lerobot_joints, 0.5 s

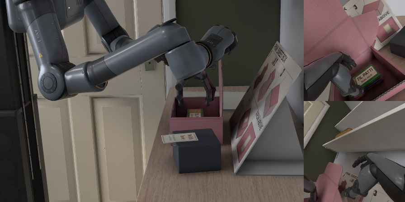R joints 9 12 24 102 96 -79 -45, 560 -216 288, 24 82 -52, 52 34 78, 46, tips 17 3 124, 27 88 125, 6 44 75, -13 40 67. L joints 22 17 -62 102 -7 -81 69, 487 -43 104, 1 -1 -100, -100 3 -1, 63, tips 17 -7 124, 27 -87 125, 6 -87 125, -16 -87 121. Torso joints 827. Base. Camera 494 -1452 506, -9 96 -27, 100 8 -5
{"right_j1.pos": 9.3, "right_j2.pos": 12.2, "right_j3.pos": 24.3, "right_j4.pos": 102.3, "right_j5.pos": 96.5, "right_j6.pos": -78.8, "right_j7.pos": -44.6, "right_grip.pos": 48, "right_thumb_x.pos": 16.9, "right_thumb_y.pos": 3.4, "right_thumb_z.pos": 123.8, "right_index_x.pos": 27.3, "right_index_y.pos": 88.4, "right_index_z.pos": 125.4, "right_middle_x.pos": 5.6, "right_middle_y.pos": 43.8, "right_middle_z.pos": 75.1, "right_ring_x.pos": -13.1, "right_ring_y.pos": 40.4, "right_ring_z.pos": 66.7, "left_j1.pos": 22.4, "left_j2.pos": 17.2, "left_j3.pos": -61.6, "left_j4.pos": 102.1, "left_j5.pos": -7.0, "left_j6.pos": -80.6, "left_j7.pos": 69.0, "left_grip.pos": 66, "left_thumb_x.pos": 16.6, "left_thumb_y.pos": -6.8, "left_thumb_z.pos": 123.6, "left_index_x.pos": 27.2, "left_index_y.pos": -86.9, "left_index_z.pos": 124.9, "left_middle_x.pos": 5.6, "left_middle_y.pos": -86.5, "left_middle_z.pos": 124.6, "left_ring_x.pos": -16.1, "left_ring_y.pos": -86.6, "left_ring_z.pos": 121.2, "t1.pos": 827.2, "forward.pos": 0.0, "left.pos": 0.0, "turn_left.pos": 0.0}

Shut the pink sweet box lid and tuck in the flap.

{"right_j1.pos": 9.4, "right_j2.pos": 12.2, "right_j3.pos": 24.4, "right_j4.pos": 102.1, "right_j5.pos": 96.6, "right_j6.pos": -78.9, "right_j7.pos": -44.7, "right_grip.pos": 48, "right_thumb_x.pos": 17.0, "right_thumb_y.pos": 3.4, "right_thumb_z.pos": 123.8, "right_index_x.pos": 27.5, "right_index_y.pos": 87.9, "right_index_z.pos": 125.2, "right_middle_x.pos": 5.6, "right_middle_y.pos": 43.8, "right_middle_z.pos": 75.1, "right_ring_x.pos": -13.2, "right_ring_y.pos": 40.5, "right_ring_z.pos": 66.7, "left_j1.pos": 11.0, "left_j2.pos": 39.1, "left_j3.pos": -52.6, "left_j4.pos": 124.4, "left_j5.pos": -3.3, "left_j6.pos": -54.0, "left_j7.pos": 61.6, "left_grip.pos": 66, "left_thumb_x.pos": 16.7, "left_thumb_y.pos": -6.4, "left_thumb_z.pos": 123.6, "left_index_x.pos": 27.7, "left_index_y.pos": -87.0, "left_index_z.pos": 124.9, "left_middle_x.pos": 5.6, "left_middle_y.pos": -87.2, "left_middle_z.pos": 124.6, "left_ring_x.pos": -16.5, "left_ring_y.pos": -86.7, "left_ring_z.pos": 121.2, "t1.pos": 827.2, "forward.pos": 0.0, "left.pos": 0.0, "turn_left.pos": 0.0}
